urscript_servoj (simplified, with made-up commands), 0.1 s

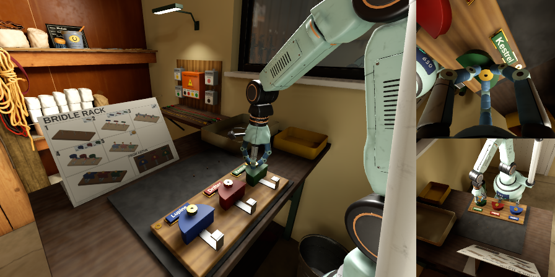R joints 10 -2 121 3 49 42, 346 -59 89, 0 0 -100, 60 -80 0, 22, tips 0 -18 145, 16 8 146, -17 10 146. Torso joints 132. Base. Camera -48 410 446, 75 -52 -41, -56 -83 0
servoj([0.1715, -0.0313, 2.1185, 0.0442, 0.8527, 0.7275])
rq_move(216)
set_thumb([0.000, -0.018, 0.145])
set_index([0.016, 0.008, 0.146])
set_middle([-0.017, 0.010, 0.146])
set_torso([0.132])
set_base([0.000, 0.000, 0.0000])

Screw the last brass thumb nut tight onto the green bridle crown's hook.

servoj([0.1757, -0.0322, 2.1167, 0.0469, 0.8564, 1.2451])
rq_move(242)
set_thumb([0.000, -0.012, 0.143])
set_index([0.005, 0.007, 0.142])
set_middle([-0.008, 0.003, 0.141])
